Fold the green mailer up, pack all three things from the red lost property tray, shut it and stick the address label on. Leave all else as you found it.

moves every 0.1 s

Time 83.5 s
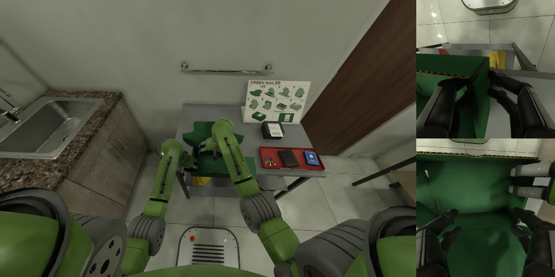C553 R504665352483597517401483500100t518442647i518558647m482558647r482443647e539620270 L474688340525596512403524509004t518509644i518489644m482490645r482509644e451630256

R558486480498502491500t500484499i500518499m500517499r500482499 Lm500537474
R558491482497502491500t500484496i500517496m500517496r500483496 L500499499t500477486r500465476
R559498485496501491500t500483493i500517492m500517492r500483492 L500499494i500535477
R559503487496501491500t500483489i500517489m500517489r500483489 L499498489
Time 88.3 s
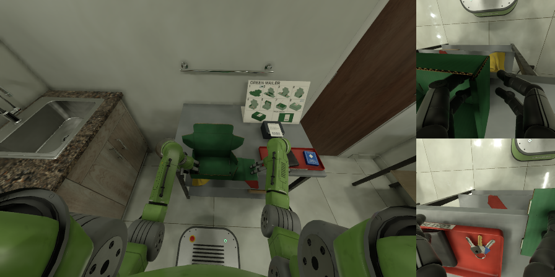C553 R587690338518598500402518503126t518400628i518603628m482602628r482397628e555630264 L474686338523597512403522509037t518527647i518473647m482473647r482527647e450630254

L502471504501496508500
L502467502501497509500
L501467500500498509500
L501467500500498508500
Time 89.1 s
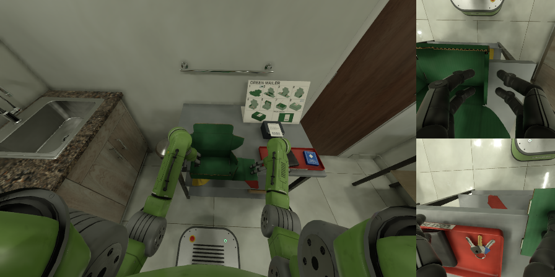C553 R587690338518598500402518503126t518400628i518602629m482602628r482397628e555630264 L474667338505599514400505504037t518527647i518473647m482473647r482527647e452623257

hold
Ri500501499 L508498501t500505500i500495500m500495500r500505500
Rm500501499 L524493503498500499500t500511500i500489500m500490500r500511500
L537489505t500515500i500484500m500485500r500515500
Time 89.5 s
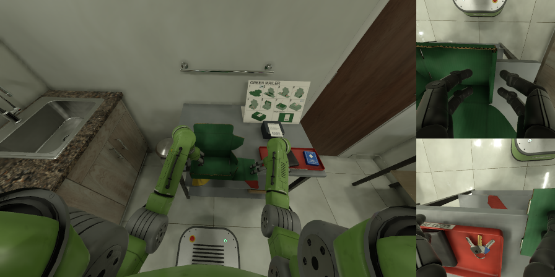C553 R587690338518598500402518503126t518400628i518602629m482602629r482397628e555630264 L480665339506599512400506504052t518534647i518466647m482467647r482533647e454622259

L542487506497501498500t500517500i500482500m500482500r500518500
L542487506497501498500t500517500i500482500m500482500r500518500
L542487506498501498500t500517500i500482500m500482500r500518500
L541490505498501498500t500518500i500482500m500482500r500518500
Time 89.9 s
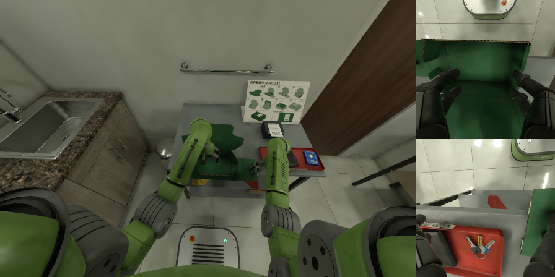C553 R587691338518598500402518503126t518400628i518603628m482603628r482397628e554630264 L497660342508599509400507505097t518557647i518444647m482444647r482556647e460617268

L539497504498500497500t500516500i500482500m500482500r500518500
L538506503498500497500t500517498i500482498m500482498r500518498
L536515502499500497500t500512498i500487497m500487497r500513497
L534521502499500497500
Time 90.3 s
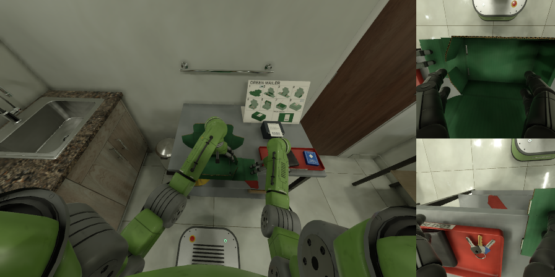C553 R587691338518598500402518503126t518400628i518603628m482603628r482397628e554630264 L513664343511599506401510504126t518577645i518424645m482424645r482576645e466615274

L532524501499500497500t500503499
L527529500499500497500
L520538499
L511544499
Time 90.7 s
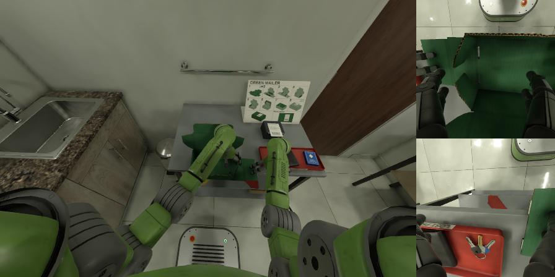C553 R587691338518598500402518503126t518400628i518603628m482603628r482397628e554630264 L523677344513599504401513504126t518579644i518422644m482422644r482578644e471618278

L504540499
L495529499
L485514500
L479504500
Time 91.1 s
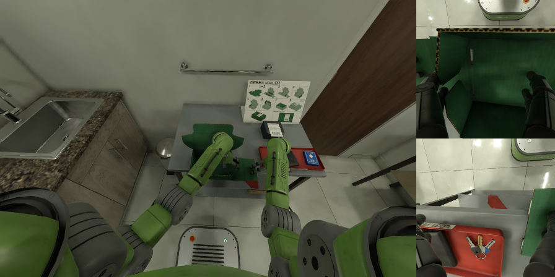C553 R587691338518598500402518503126t518400628i518603628m482603628r482397628e554630264 L520687344514599504401513504126t518579644i518422644m482422644r482578644e470622277

L477500501
L477501501
L477501501i500501500
Ri500499500 L481502500
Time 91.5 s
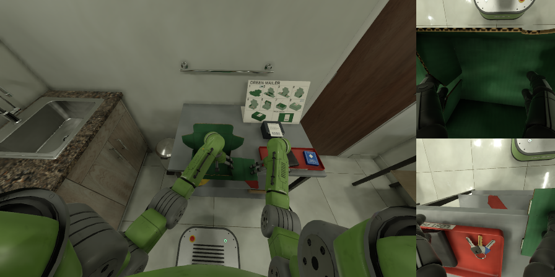C553 R587691338518598500402518503126t518400628i518603628m482603628r482397628e554630264 L512687344514599504401514504126t518579644i518421644m482422644r482578644e466624274

L489505499i500501501
L496508499t500499500i500501501m500501501
L499510499
L500511499i500502501
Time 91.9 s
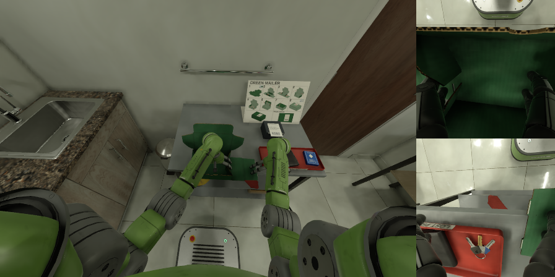C553 R587691338518598500402518504126t518400628i518602629m482602629r482397628e554630265 L510688345513599505401513504126t519579644i518421644m482421644r482578644e465625274

Ri500501499
L498509498
Lt500497502m500502501
L497508498500501497500t500496502
hold
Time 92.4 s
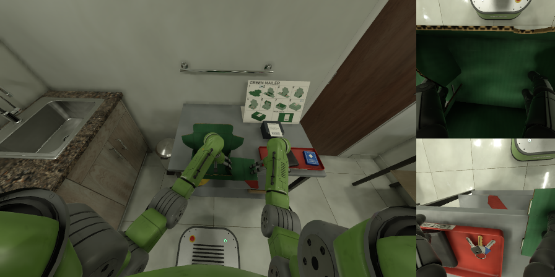C553 R587691338518598500402518503126t518400628i518603628m482603628r482397628e554630265 L510689345511599505401511504126t519580643i518422644m482422645r482578644e465624275

Lt499496502
Rm500499500 Lt499496502
R501498496499500498500 Lt499495502i500502500m500501500
R504486491499501502500
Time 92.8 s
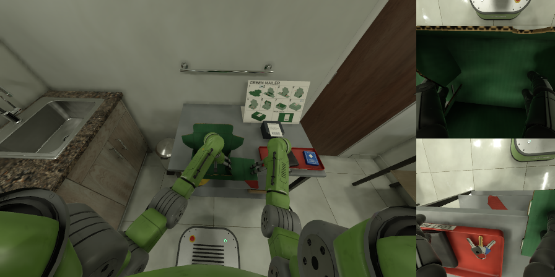C553 R587690337517598499402517503126t518400628i518602629m482600630r482397628e554630264 L510689345511599504401511504126t519579644i518423645m482423645r482578644e465624275

R511481480501503507500m500501499
R520488464502507512500m500503498 Lt499495503
R524502454502511516500i500501499 Li500499500
R521510455502514519500 Lt499494503
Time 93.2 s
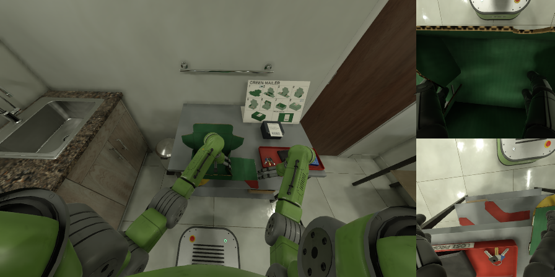C553 R595687323498600501401498515126t518400628i518601629m482602629r482397628e556629257 L510689345510599504401510504126t519579644i518423644m482423645r482578644e465624275

R512520466501512520500
R503535481498508519500
R494545493496504515500 Lt499494502m500499500
R487546499497502508500
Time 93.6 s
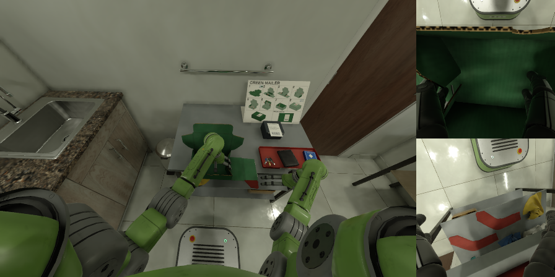C553 R595702316474597500407475526126t518400628i518601629m482602629r482397628e561630257 L510689344510599504401510504126t519579644i518422644m482422644r482578644e465624275

R481537501
R476520501 Lt499493503
R477496501 Li500501501m500501500
R485473500
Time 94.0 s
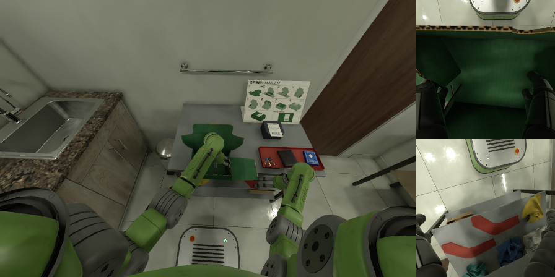C553 R587707316474596500407475526126t518400628i518601629m482602629r482397628e558633256 L510689344510599504401510504126t519579644i518422644m482422644r482578644e465624275

R492458500 Li500501501m500501500
R492453501 Lt499493503
R487454503500499501500
R482456507501498500500m500501499
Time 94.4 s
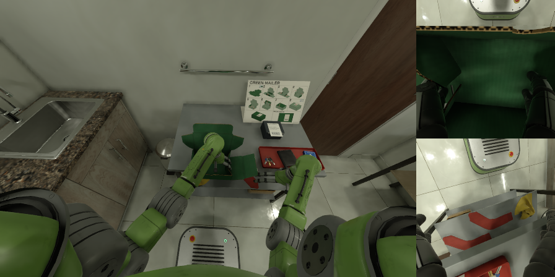C553 R583689316474597501407475526126t518400628i518601629m482601630r482397628e555627253 L510689344510599504401510504126t519579644i518422645m482422644r482578644e465624275

R476460512502495500500
R473464520504492499500m500502498 Lt498492503
R473470527505489498500 L497505499500501492500m500501501
R476478532503488497500m500503497 L494500499498501483500
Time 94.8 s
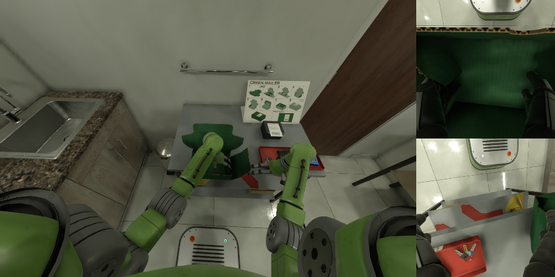C553 R573675325477597503403477513126t518400628i518601629m482601630r482397628e553622254 L510688345514599504401513505126t518578644i518422645m482422644r482578644e465624275

R478485531501489496500m500504497 L492495500497501476500t499492503
R476487526502493495500 L490494500497501473500
R478490517503497496500m500504497 L489494499497501472500
R487494508i500501499 L488495498496500471500t501493503i500501500
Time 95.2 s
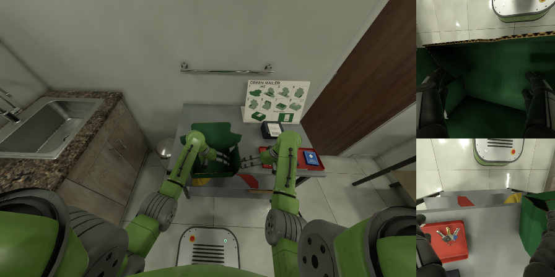C553 R565671334483598504402483503126t518400628i518602629m482603628r482397628e553620259 L507682345543590500410543504126t517576645i518422645m482423645r482578644e458625272

Rm500502498 L490498498497500475500
Lt502496502i500500499m500499499
Ri500502499 L500507497499500492500
Lt502499501
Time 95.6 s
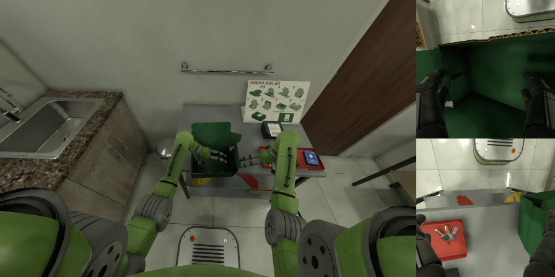C553 R565670334483598504402483503126t518400628i518602629m482603628r482397628e553620259 L505680346555583498417555504126t517574646i518423644m482422644r482577645e455626271

Lt502500501i500499500r500502500
R500500500i500501498m500500499 Li500508502m500507502
L502509496i500518505m500516505
Rm500500499 Lt502499500i500519505m500519505
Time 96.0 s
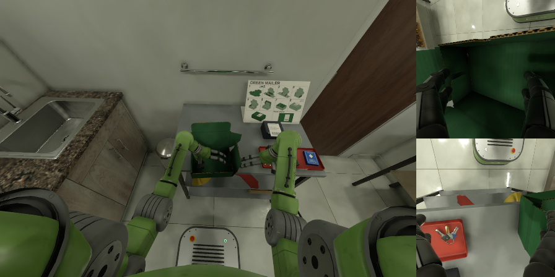C553 R565670334483598504402482503126t518400628i518601630m482600630r482397628e553620259 L505680346555583498417555504124t518575647i518434647m482432647r482578645e455626271

Rm500502498 Li500519504m500519504
Ri500504497m500503498 Li500519502m500519503
Li500519501m500519501
Ri500504496 Li500519500m500519500
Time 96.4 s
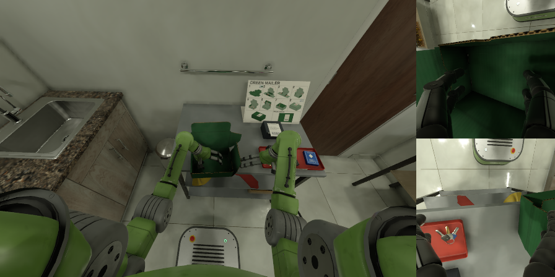C553 R565670334483598504402482503126t518400628i518603628m482602629r482397628e553620259 L505680346556583499417555504100t520573647i518457650m482456651r482579645e454626271

Li500519499m500519499
Li500519498m500519498
Li500518497m500518497
Ri500505496 Li500518496m500518496
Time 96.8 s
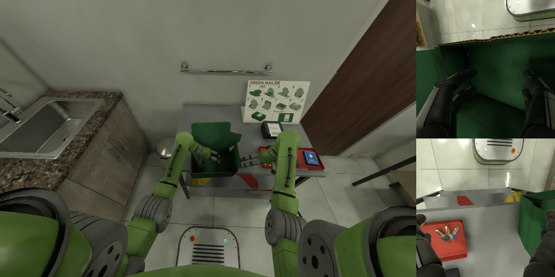C553 R565670334483598504402482503126t518400628i518601630m482601629r482397628e553620259 L505680346556583500417556504077t520573647i518480648m482479648r482579645e454626271

Li500517494m500517494
Ri500505496m500502498 Li500517493m500517493
R498499501t500506505i500494504m500495503r500506504 Li500516492m500516492
R494497501t500511510i500486509m500488508r500512508 Li500515491m500516491
